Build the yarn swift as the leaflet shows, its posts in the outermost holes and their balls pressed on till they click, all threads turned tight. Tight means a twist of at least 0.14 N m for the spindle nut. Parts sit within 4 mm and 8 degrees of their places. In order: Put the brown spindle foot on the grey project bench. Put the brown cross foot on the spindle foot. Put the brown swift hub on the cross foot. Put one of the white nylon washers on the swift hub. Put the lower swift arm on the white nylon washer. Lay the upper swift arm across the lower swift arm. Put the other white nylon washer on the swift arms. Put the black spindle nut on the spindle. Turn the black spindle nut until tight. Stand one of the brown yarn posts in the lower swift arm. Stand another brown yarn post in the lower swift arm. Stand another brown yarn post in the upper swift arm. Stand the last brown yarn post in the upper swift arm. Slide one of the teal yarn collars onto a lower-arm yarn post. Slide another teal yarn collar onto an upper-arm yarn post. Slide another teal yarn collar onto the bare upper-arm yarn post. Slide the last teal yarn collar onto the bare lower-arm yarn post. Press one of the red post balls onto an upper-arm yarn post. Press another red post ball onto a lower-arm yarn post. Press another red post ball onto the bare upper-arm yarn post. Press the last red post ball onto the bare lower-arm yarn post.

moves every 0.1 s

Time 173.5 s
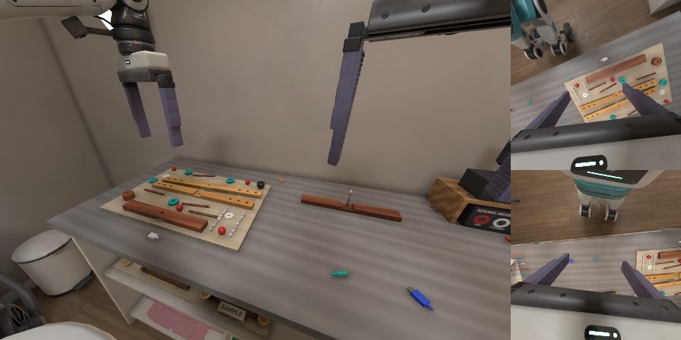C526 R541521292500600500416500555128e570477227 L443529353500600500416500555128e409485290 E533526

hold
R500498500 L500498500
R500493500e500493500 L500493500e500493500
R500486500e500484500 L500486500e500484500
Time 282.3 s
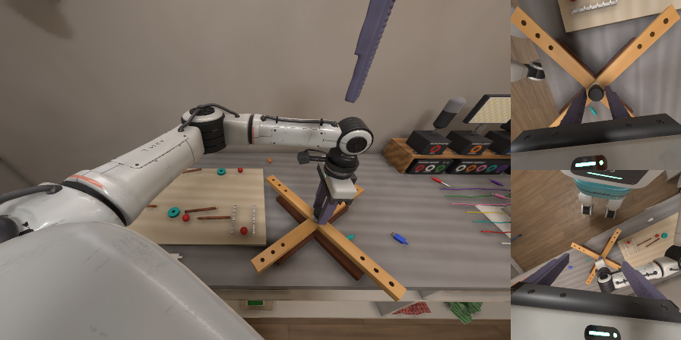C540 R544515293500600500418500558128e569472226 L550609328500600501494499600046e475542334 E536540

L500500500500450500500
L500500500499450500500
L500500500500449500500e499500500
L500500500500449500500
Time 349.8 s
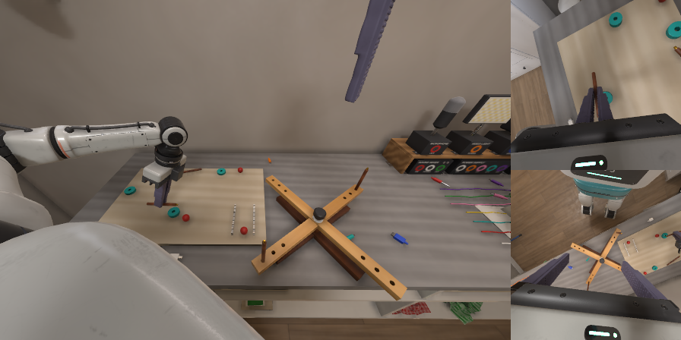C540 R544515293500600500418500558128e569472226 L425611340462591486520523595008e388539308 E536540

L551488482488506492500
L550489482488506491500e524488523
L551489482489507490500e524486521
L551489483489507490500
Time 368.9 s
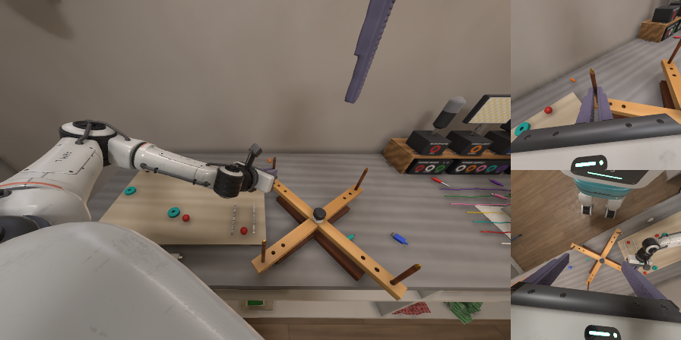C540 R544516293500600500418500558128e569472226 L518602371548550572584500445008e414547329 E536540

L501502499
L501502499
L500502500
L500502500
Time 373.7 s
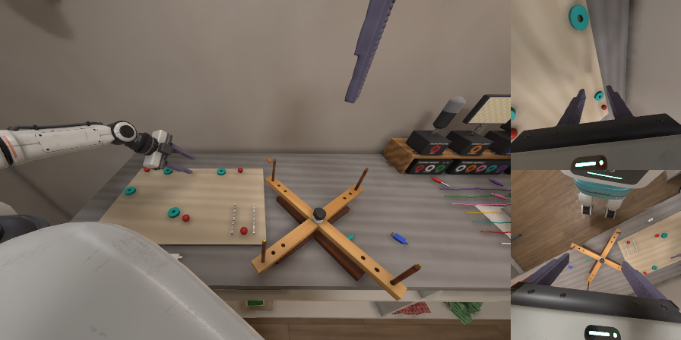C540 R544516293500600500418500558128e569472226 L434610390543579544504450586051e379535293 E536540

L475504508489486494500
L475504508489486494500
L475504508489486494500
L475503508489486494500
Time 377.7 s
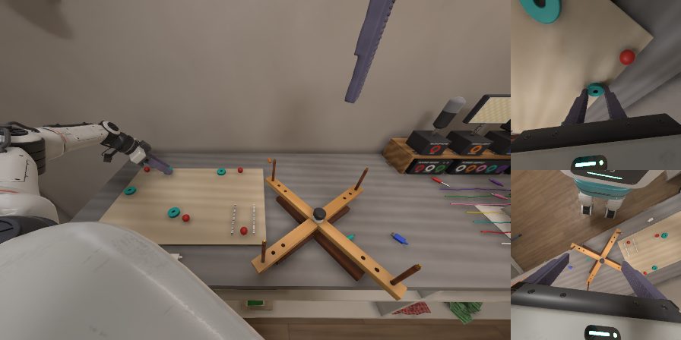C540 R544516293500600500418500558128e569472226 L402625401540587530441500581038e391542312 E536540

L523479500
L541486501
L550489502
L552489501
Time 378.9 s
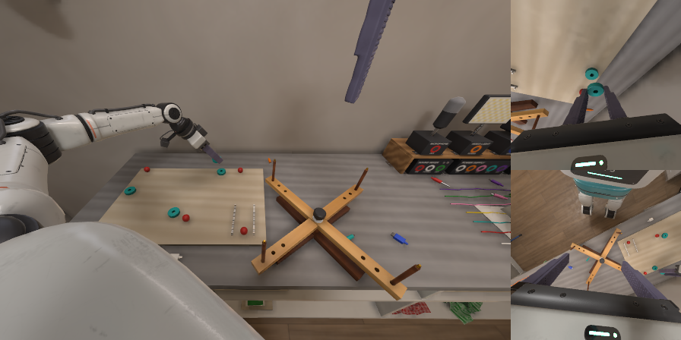C540 R544516293500600500418500558128e569472226 L464608400540587530441499581038e396540317 E536540

L551491493
L551491493
L551490492
L551489491
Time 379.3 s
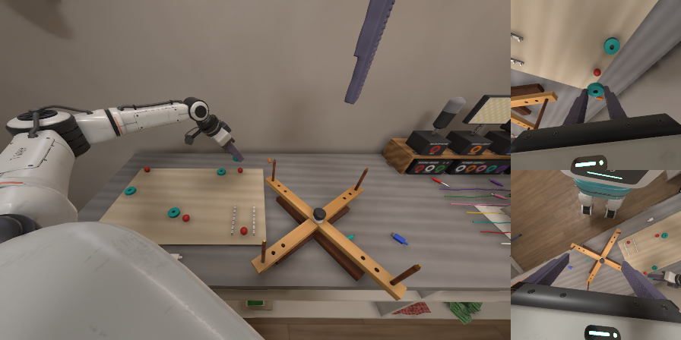C540 R544516293500600500418500558128e570472226 L486604397540587530441500581038e406540325 E536540

L551489491e528496518
L551489490e530494517
L551489489e532495515
L551489488e534495514
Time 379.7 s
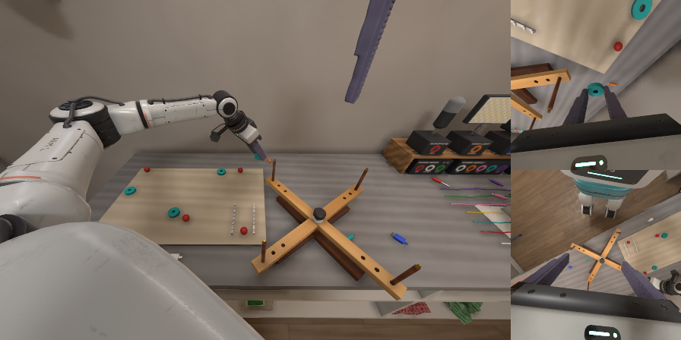C540 R544516293500600500418500558128e569472226 L506600393540587530441500581038e419538332 E536540

L550490488
L550489487
L550489486
L549489485
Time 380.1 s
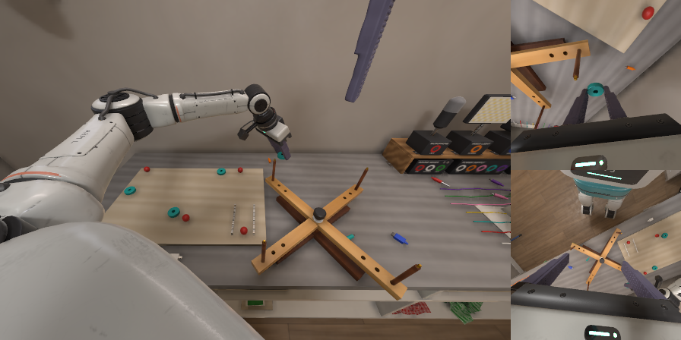C540 R544515293500600500418500558128e569472226 L531594387540587530441500581038e436536337 E536540

L549489484e539493504
L549489483e542492502
L549489482e542492499
L548490481e542492496
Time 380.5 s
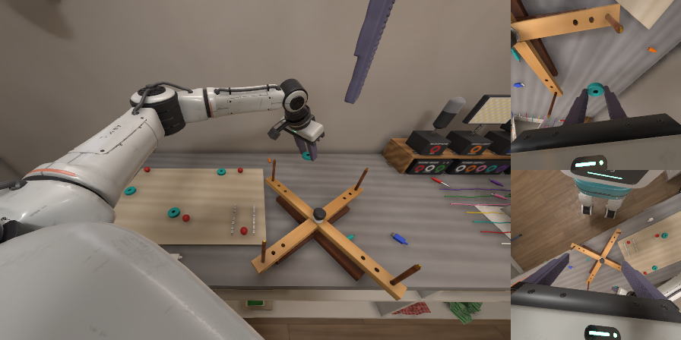C540 R544516292500600500418500558128e569472226 L551590380540587530441500581038e454533338 E536540

L547490480
L547489479
L548488479
L547489478
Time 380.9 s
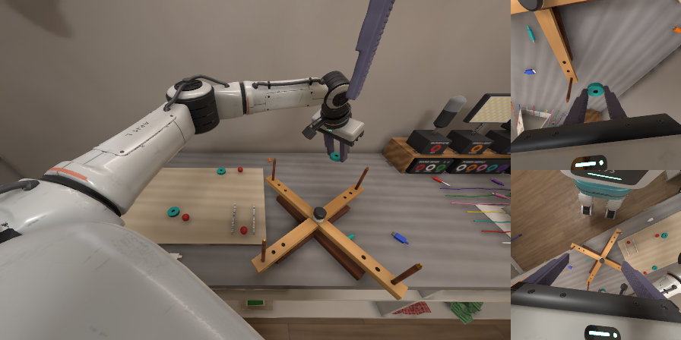C540 R544515293500600500418500558128e569472226 L572585371540587529441500581038e474529334 E536540

L545489478e544493481
L542490480e541493478
L533492484
L523496488
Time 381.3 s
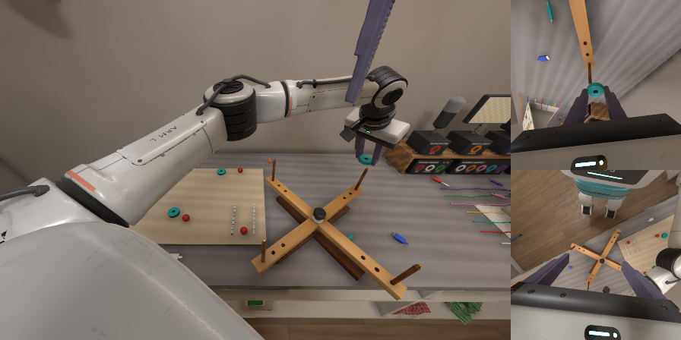C539 R544516293500600500418500558128e569472226 L592581361540587529441500581038e492528325 E536540

L513499495
L506502500
L502502502
L501501501
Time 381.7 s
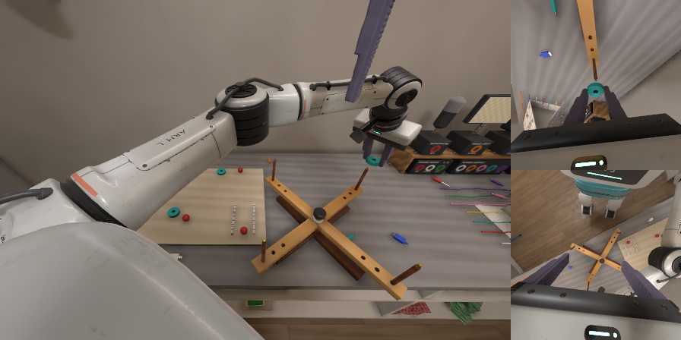C540 R544515293500600500418500558128e569472226 L596581360540587530441500581038e496528322 E536540

hold
hold
hold
L497507501
L495514501
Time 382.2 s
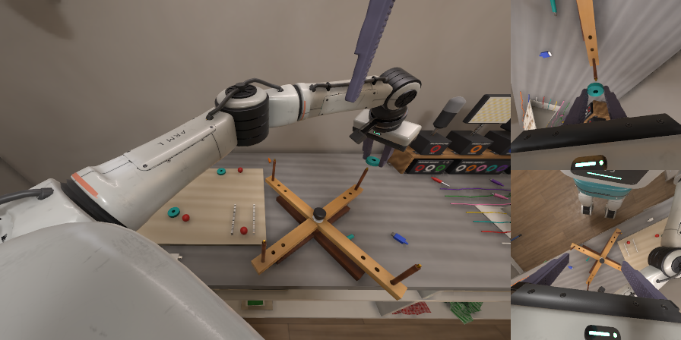C539 R544515293500600500418500558128e569472226 L596582361540587530441500581038e496529322 E536540

L496516501
L499514500
L500513500
L500514499
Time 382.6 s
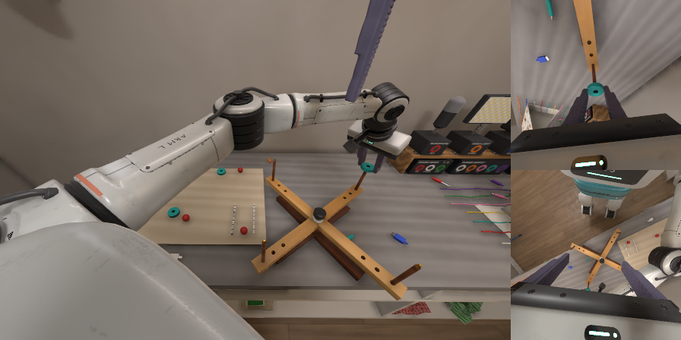C540 R544515293500600500418500558128e569472226 L595588361540587530441500581038e495532324 E536540

L500518499
L500523500
L500529500e500511500
L500533500
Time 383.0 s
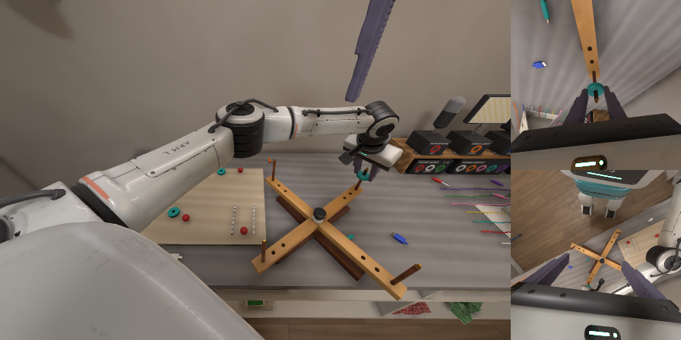C540 R544516293500600500418500558128e569472226 L595599361540587530441500581038e495537324 E536540

L500532500
L500529500
L500521500
L500512500
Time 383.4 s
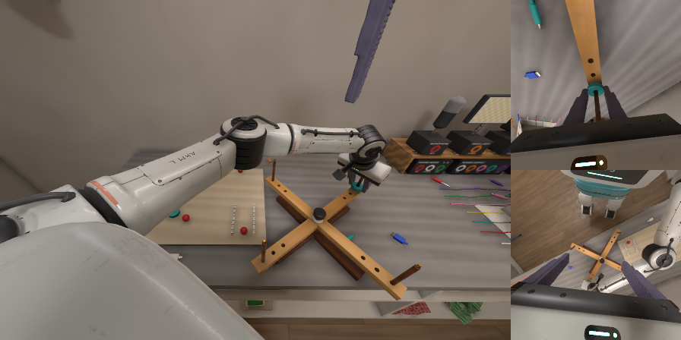C540 R544516293500600500418500558128e569472226 L595611360540587530441500581038e495544323 E536540

L499506500
hold
hold
hold
L500499500500500500514
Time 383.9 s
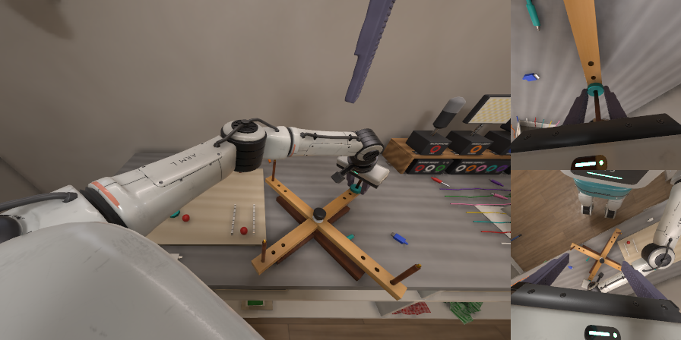C540 R544516293500600500418500558128e569472226 L595613360540587530441500581038e495544323 E536540

hold
hold
hold
hold
hold
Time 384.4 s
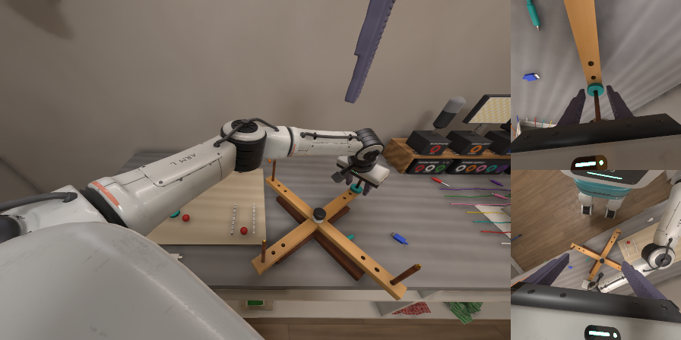C540 R544516293500600500418500558128e569472226 L595612360540587530441500581052e495544323 E536540

L500494500
L500483500
L500470500
Re500500501 L500458500e499477502
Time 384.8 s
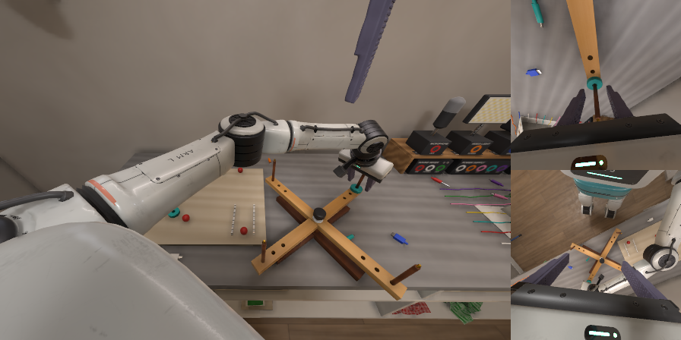C540 R544516293500600500418500558128e569472226 L595605361540586530441500581052e494541324 E536540

L498452501e498474502
L495450503499500501500e498474500
L484458508498500502500e491477504
L470471515498500503500
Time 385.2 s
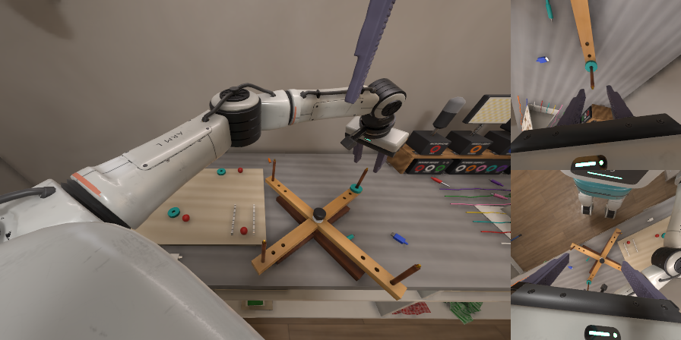C539 R544516293500600500418500558128e569472226 L591584362539587529441500581052e492529325 E536540

L458485521497500504500
L454494522496500505500
L453500522496500505500
L452503521496500505500e468499513
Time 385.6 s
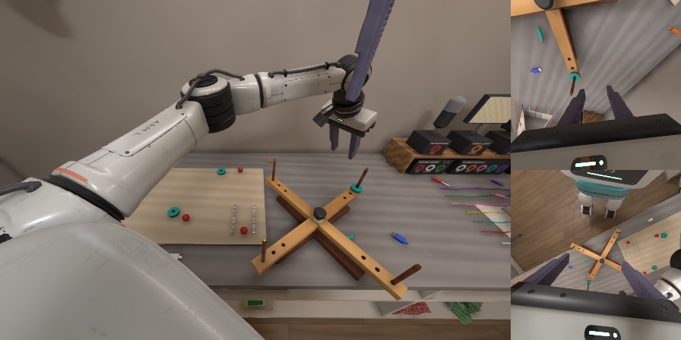C540 R544515293500600500418500558128e569472226 L575580370534591525441500581052e478527332 E536540

L451506520496500505500e468499511
L451506519497500505500e468499509
L451507518497500505500
L451508518496500505500
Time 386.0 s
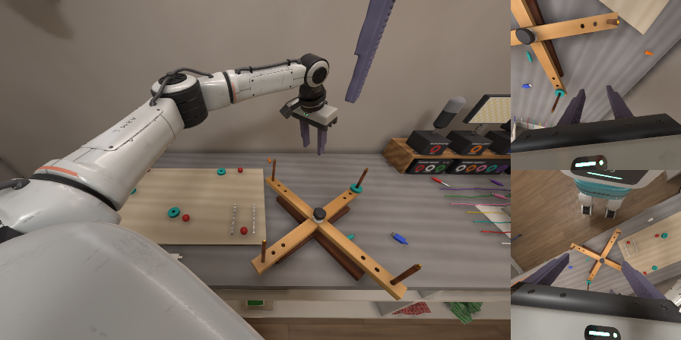C540 R544516293500600500418500558128e570472226 L550583380527594520441500581052e464528336 E536540

L451511516496500505500
L450512515497500505500
L450513515497500505500
L451514515496499505500
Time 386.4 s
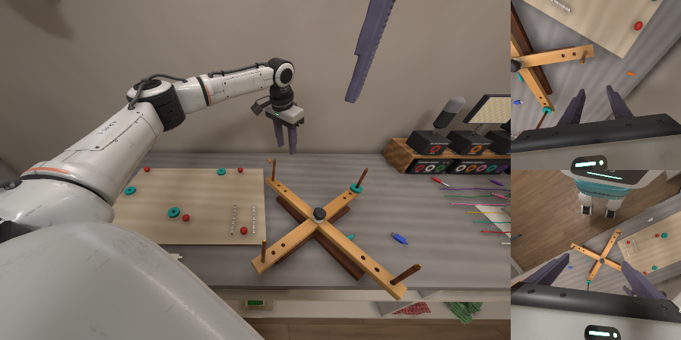C540 R544516293500600500418500558128e570472226 L528588387520597515441500581052e451531338 E536540

L452515513496499505500e478502500
L451516512497500505500
L451516512497500505500
L451519511497500505500
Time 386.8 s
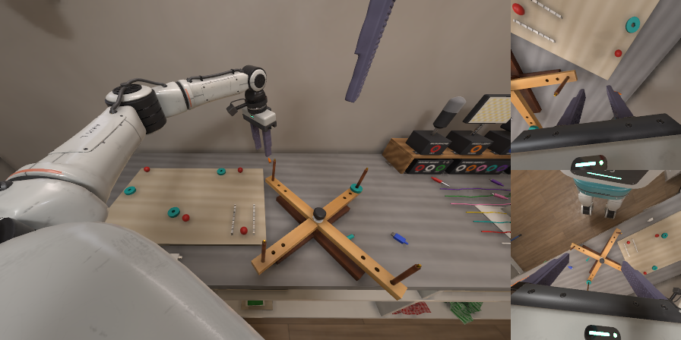C540 R544515293500600500418500558128e570472226 L506595392513599509441500581052e440533338 E536540

L452520510497500504500
L452520509497500504500
L453521508497500505500
L453523508497500505500e485505497
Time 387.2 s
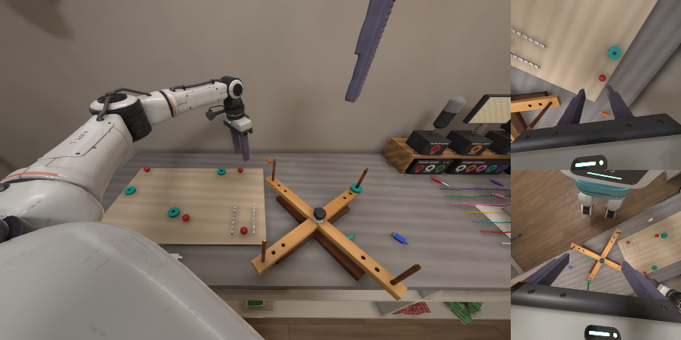C540 R544515293500600500418500558128e570472226 L485604396507600505441500581052e432537336 E536540

L454523507497500504500e485504497
L456523506498499504500
L462520505498500504500
L472514504498500503500
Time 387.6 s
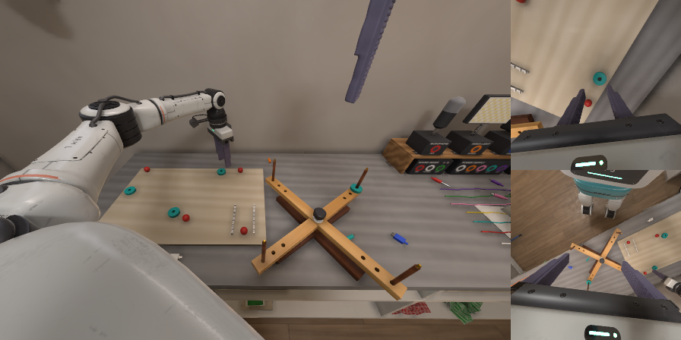C540 R544516293500600500418500558128e570472226 L466614399501600501441500581052e426539335 E536540

L484510502
L494507501
L500504501
L501502501
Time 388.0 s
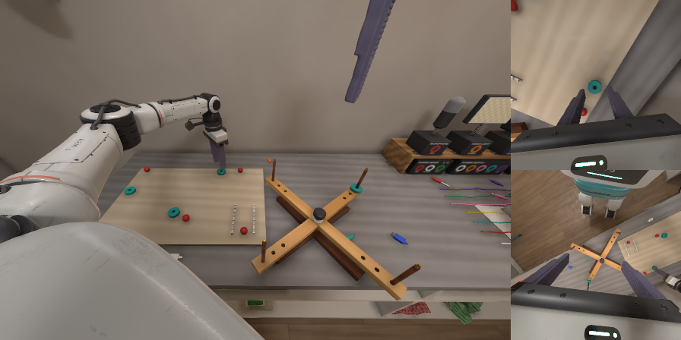C540 R544516293500600500418500558128e570472226 L462617400500600500440500580052e426541334 E536540

hold
hold
L501508499
L502517498
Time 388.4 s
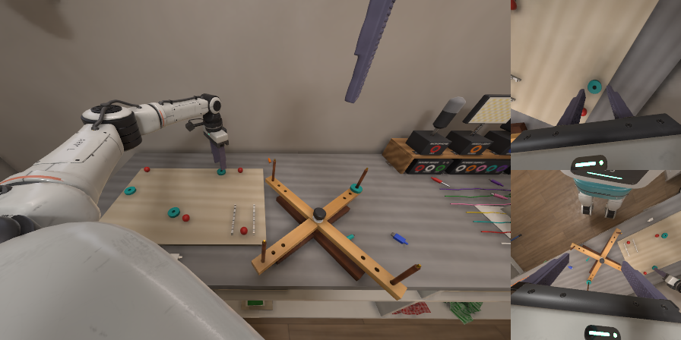C539 R544516293500600500418500558128e570472226 L462619400500600500440500580052e426542335 E536540

L501520498
L500519499
L501515500
L501510500
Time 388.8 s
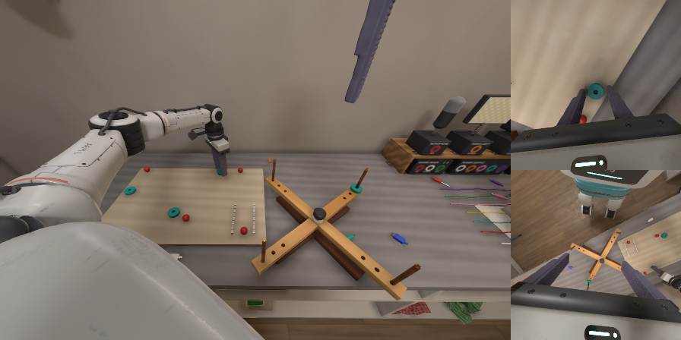C540 R544516293500600500418500558128e570472226 L462627399500600500440500580052e427545335 E536540

L500505500
hold
hold
L500500500500500501460
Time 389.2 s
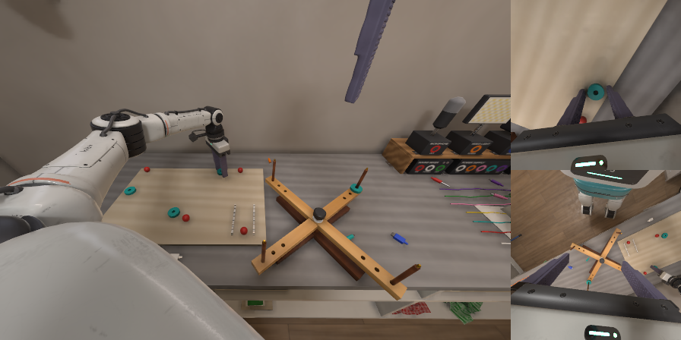C540 R544516293500600500418500558128e570472226 L462628399500600500441500580052e427545335 E536540

L500500500500500500460
L500501500500500500460
hold
L500500499500500500461
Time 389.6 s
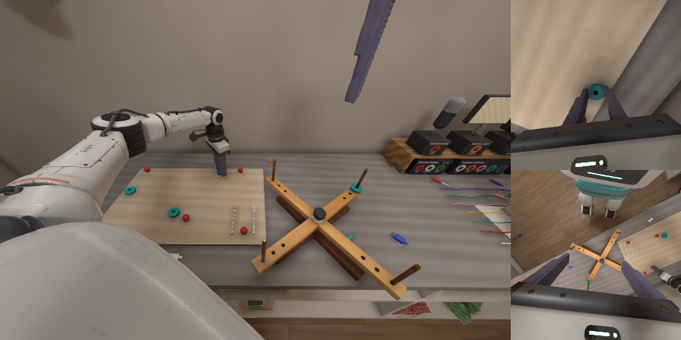C539 R544516293500600500418500558128e570472226 L462628399500600500440500580039e427545335 E536540

hold
hold
hold
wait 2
L500490501
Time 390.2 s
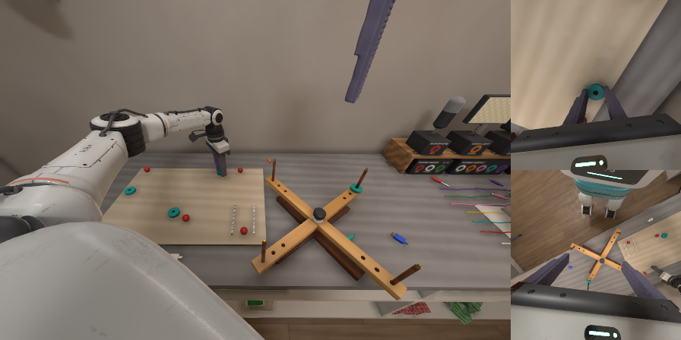C540 R544516293500600500418500558128e570472226 L462628399500600500440500580038e427545334 E536540

L501478500
L508468498e499484501
L516463496
L528467494
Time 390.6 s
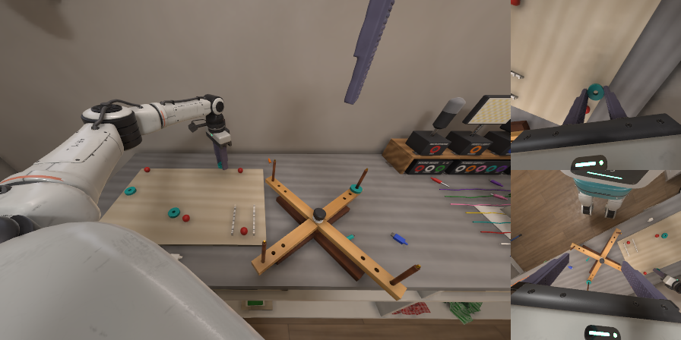C540 R544516293500600500418500558128e570472226 L466616398500600500440500580038e426540335 E536540

L538474491
L542477489
L542477487
L541477485
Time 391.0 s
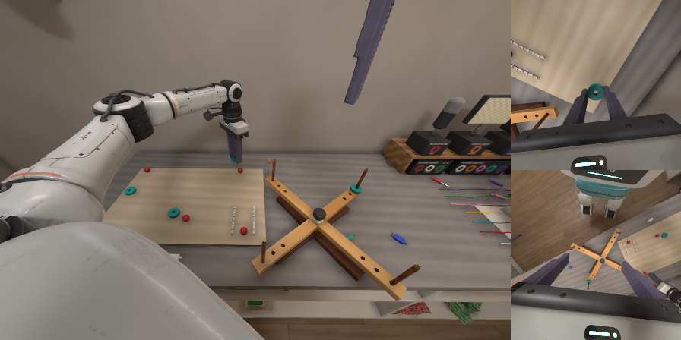C540 R544516293500600500418500558128e570472226 L483605394500600500440500580038e434536337 E536540

L541477484e522486503
L540477483e522486502
L539476482
L538477480
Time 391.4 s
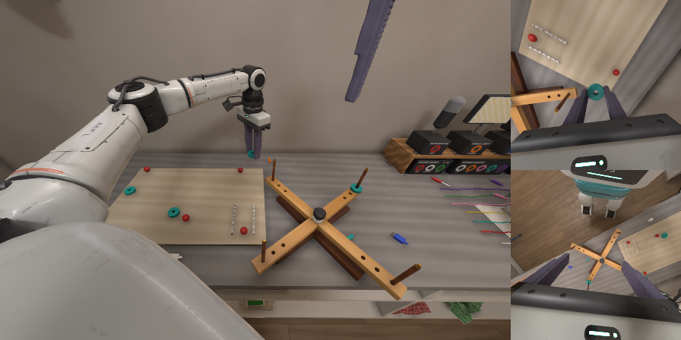C540 R544516293500600500418500558128e569472226 L501594386500600500440500580038e444531338 E536540

L537478479
L535479479
L533479480
L525484484
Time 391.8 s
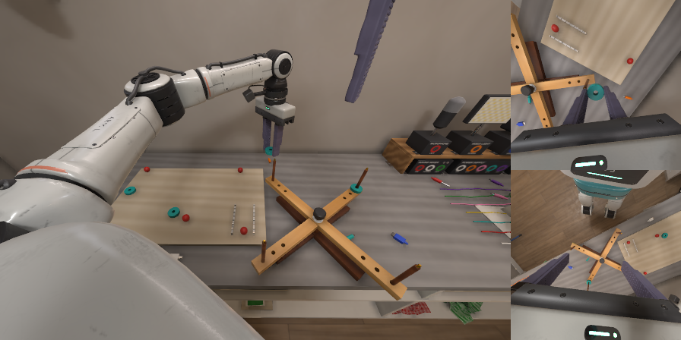C540 R544516293500600500418500558128e569472226 L517584377500600500440500580038e454527337 E536540

L517490489
L509497494
L503502499
L501504501
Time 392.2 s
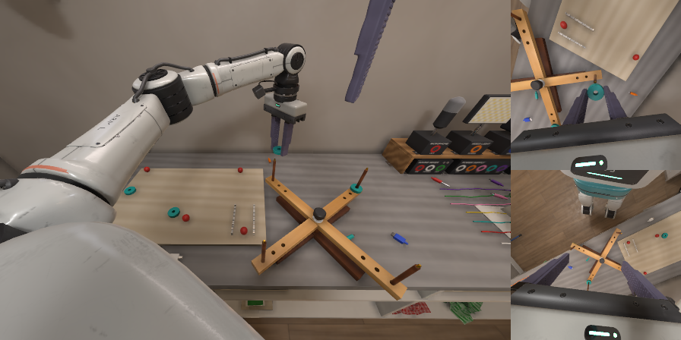C540 R544516293500600500418500558128e569472226 L522582374500600500440500580038e457526337 E536540

hold
hold
hold
L495505496e493498501
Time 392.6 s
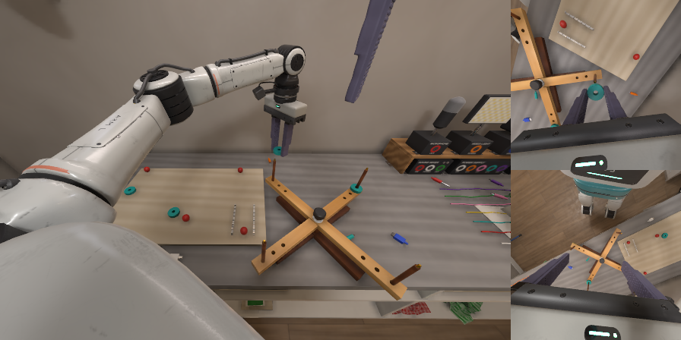C540 R544516293500600500418500558128e569472226 L522583374500600500440500580038e457526337 E536540

L490509493
L491511494
L495513497
L499513499
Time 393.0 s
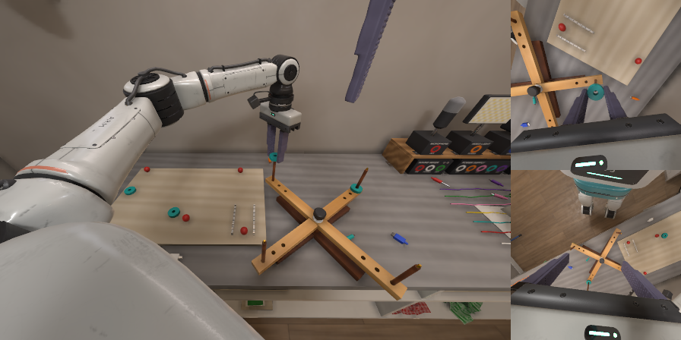C540 R544516293500600500418500558128e570472226 L518588372500600500440500580038e452528338 E536540

L500512500
L500512500
L500514500
L500519500
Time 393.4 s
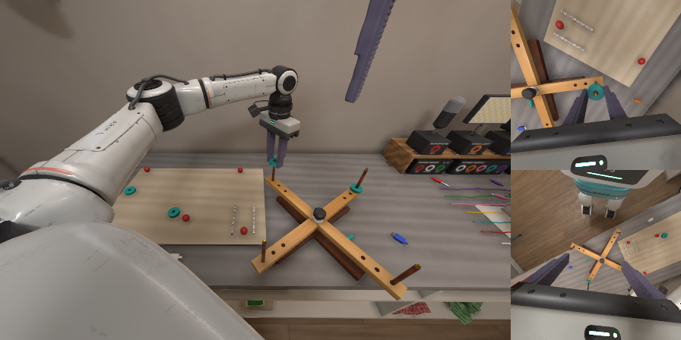C540 R544516293500600500418500558128e570472226 L518593372500600500440500580038e452530338 E536540

L500524500
L499530500
L499532500
L500530500e500510500
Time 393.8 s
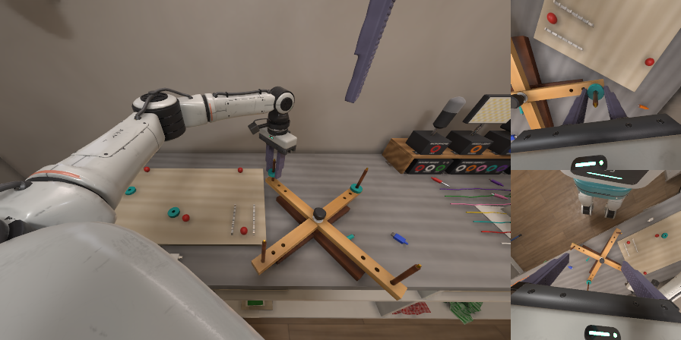C540 R544516293500600500418500558128e570472226 L518607372500600500440500580038e451536338 E536540

L500525500
L500517500
L500511500
L500505500
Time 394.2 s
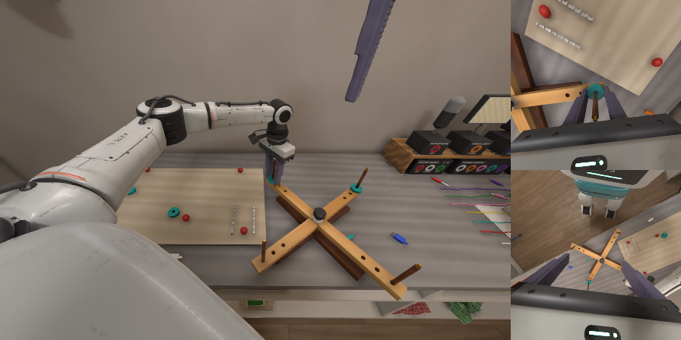C540 R544515293500600500418500558128e569472226 L518614372500600500440500580038e452539338 E536540

hold
hold
hold
L500500500500500500513
hold
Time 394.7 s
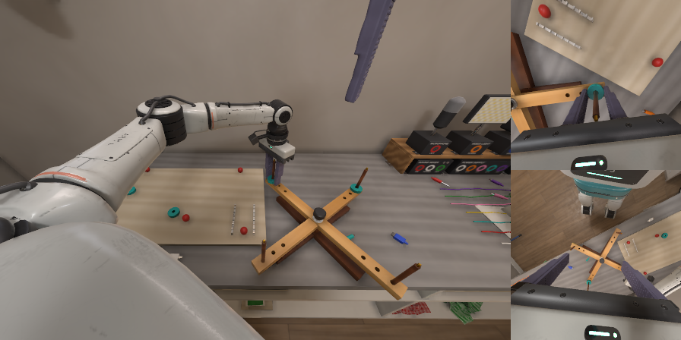C540 R544516293500600500418500558128e569472226 L518614372500600500440500580038e451539338 E536540

hold
hold
hold
hold
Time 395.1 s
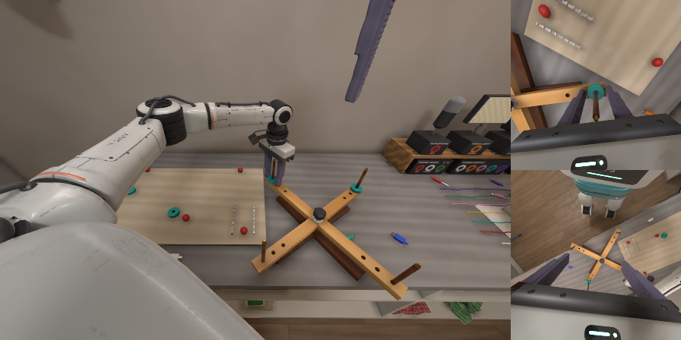C540 R544516293500600500418500558128e569472226 L518614372500600500440500580051e451539338 E536540

L500493500
L500481500
L492477497500501500500
L476481492500503498500
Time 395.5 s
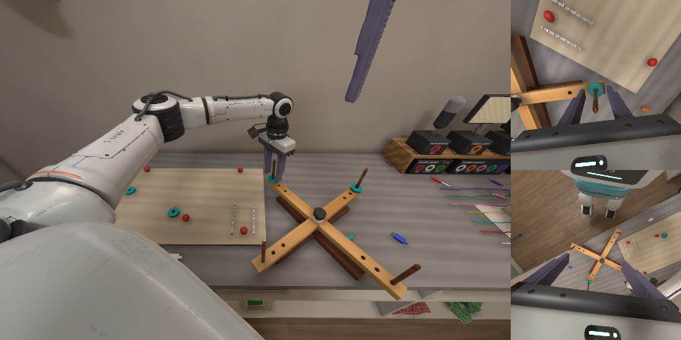C540 R544516293500600500418500558128e569472226 L517608371500600500441500581051e449537338 E536540

L461490489501504497500
L452500486501505497500e443497491
L450506484501506496500
L450506484501506496500
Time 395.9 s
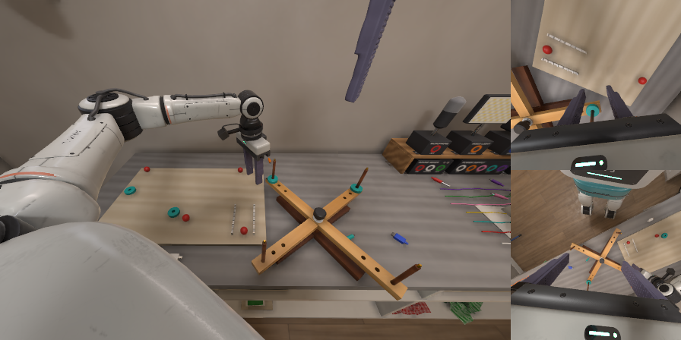C540 R544515293500600500418500558128e569472226 L498606365506600502447501585051e425536334 E536540

L449506484501505497500
L449507484501505497500
L449507484501506496500
L450506485501506496500
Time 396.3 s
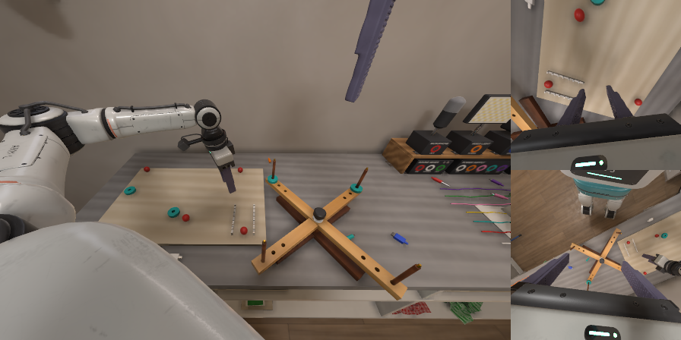C540 R544515293500600500418500558128e569472226 L475609358512599504455502589051e400538321 E536540

L449506485501506497500
L449507485501505497500
L450506484501505497500
L449506484501505497500
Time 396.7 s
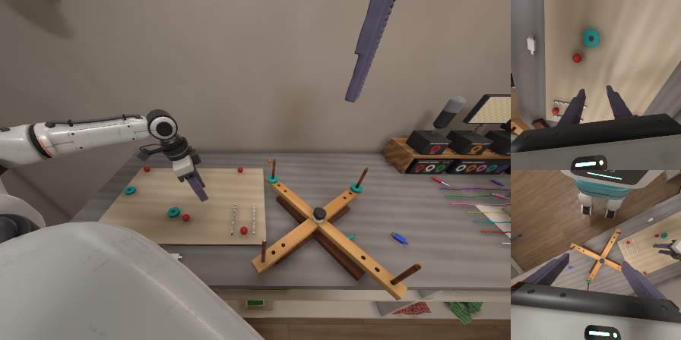C540 R544515293500600500418500558128e570472226 L453612351518598505463502593051e383538300 E536540

Re500499500 L450506485502505497500e475501449
L451506485502506497500
L459505487502505497500
L468504490501503498500
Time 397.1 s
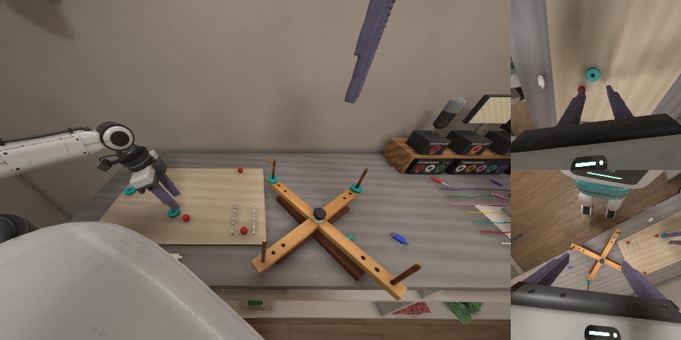C539 R544516293500600500418500558128e570472226 L432615345524597507470500595051e374538279 E536540

L481504495501502499500
L494505499
L501504500
L502502500
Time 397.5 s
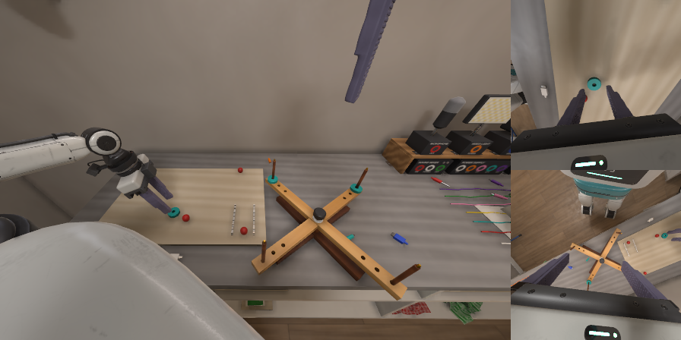C540 R544516293500600500418500558128e570472226 L427616344525597508472500596051e373538275 E536540

hold
hold
L503508499
L505517499499500500500
